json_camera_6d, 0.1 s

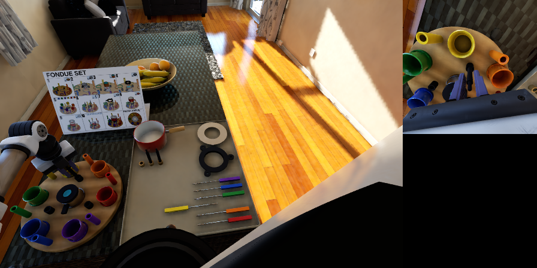R -492 140 690, -1 65 76, 61 -60 52, 20. Base. Camera 1434, 0 -65 -76
{"arm": {"position": [-0.492, 0.140, 0.690], "rotation": [-0.794, -0.465, 0.391, 0.608, -0.602, 0.518], "gripper": 0.020}, "base": [0.000, 0.000, 0.000]}

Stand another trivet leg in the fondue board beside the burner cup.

{"arm": {"position": [-0.492, 0.129, 0.677], "rotation": [-0.794, -0.465, 0.391, 0.608, -0.602, 0.518], "gripper": 0.020}, "base": [0.000, 0.000, 0.000]}
